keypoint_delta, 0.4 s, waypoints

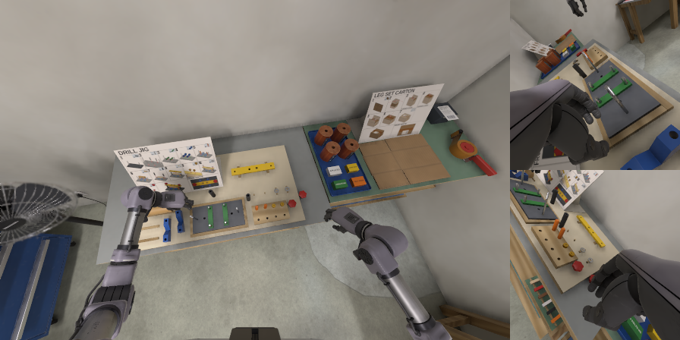R 320 740 91, 0 100 0, -57 0 82, 22, tips 15 29 124, 22 66 126, 5 65 125, -11 40 66, -27 38 60. L -339 816 170, 2 100 -1, -99 2 -16, 36, tips 15 -22 124, 23 -72 125, 5 -72 125, -11 -40 66, -27 -38 59. Base. Head 0 66. Camera 928, 0 91 41, 100 0 0

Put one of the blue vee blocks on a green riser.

R499500499498501504503501497t500501500i500501500m500500500r500500500l500500499 L402530425491499499500500502t500501500i500500500r500500500l500500499 B500500500
